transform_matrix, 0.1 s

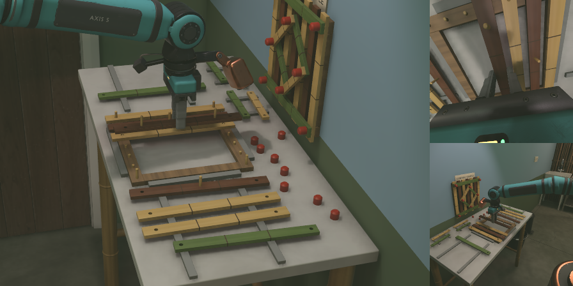R 829 -93 68, 0 0 -100, 33 94 0, 25. Camera 55 -1249 853, 52 68 -52, 81 -59 4
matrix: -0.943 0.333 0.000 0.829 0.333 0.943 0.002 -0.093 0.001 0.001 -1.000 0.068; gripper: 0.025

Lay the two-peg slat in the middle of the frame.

matrix: -0.943 0.333 0.000 0.828 0.333 0.943 -0.001 -0.095 0.000 -0.001 -1.000 0.064; gripper: 0.000
